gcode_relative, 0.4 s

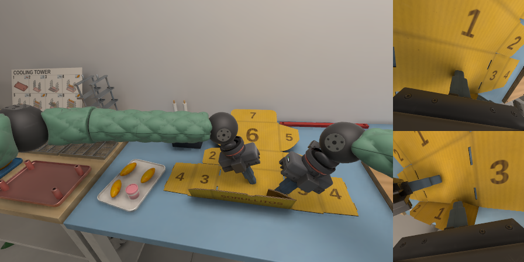R 720 -206 842, -4 51 -86, 7 -86 -51, 0. L 778 -129 815, 4 -43 -90, 8 -90 43, 0. Camera 304 -144 1310, 78 30 -55, 30 -95 -9

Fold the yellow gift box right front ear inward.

T1 G91 G1 X18.1 Y-23.7 Z13.6 A1.7 B0.2 C0.0 S0.0
T2 G91 G1 X-0.3 Y0.0 Z0.3
